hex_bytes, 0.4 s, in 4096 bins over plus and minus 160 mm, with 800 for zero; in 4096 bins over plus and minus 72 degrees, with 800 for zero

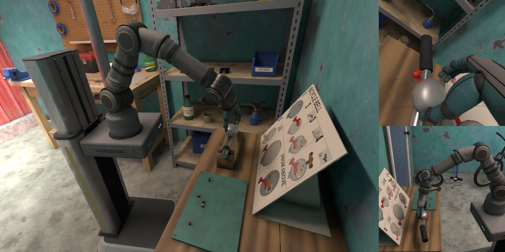R 141 390 657, 0 100 -2, 67 2 74, 61, tips 12 2 105, 20 76 105, 5 76 105. Base. Camera 506, -3 50 86, 100 7 0

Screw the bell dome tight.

7FC7EC8257FC80250F3DF800800800800800800800800800800800800
